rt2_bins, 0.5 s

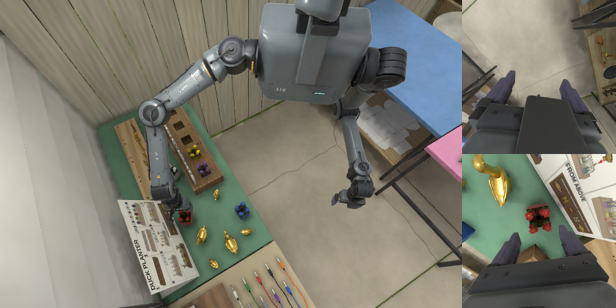R 458 -450 923, -1 1 -100, 22 -98 -1, 78. L 300 300 897, 0 0 -100, 0 -100 0, 94. Base. Camera 731 -94 2117, -45 -13 -89, -17 98 -6

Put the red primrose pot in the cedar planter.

0 135 129 114 127 129 126 44 128 128 128 128 128 128 0 128 128 128
